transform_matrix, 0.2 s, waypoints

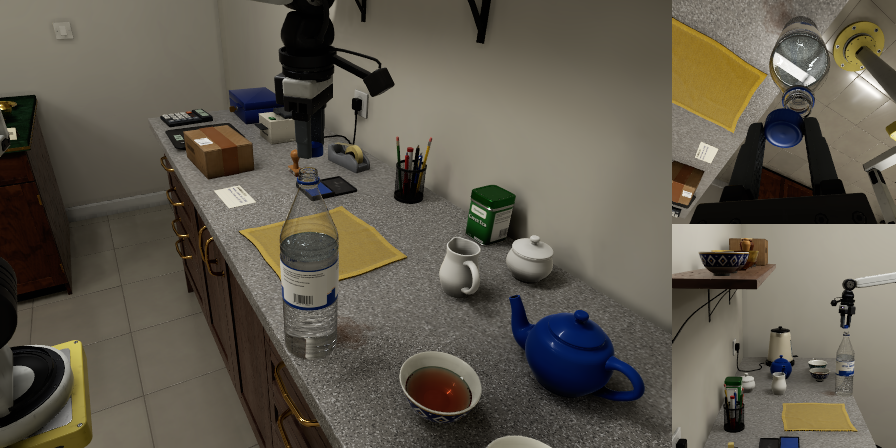R 519 39 349, 6 7 -100, -75 -65 -9, 31. Camera 267 -505 553, 41 77 -48, 88 -47 1
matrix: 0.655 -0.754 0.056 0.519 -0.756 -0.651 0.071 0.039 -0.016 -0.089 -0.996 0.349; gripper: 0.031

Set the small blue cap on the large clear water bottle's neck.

matrix: 0.787 -0.613 0.066 0.511 -0.617 -0.783 0.083 0.034 0.001 -0.106 -0.994 0.345; gripper: 0.000
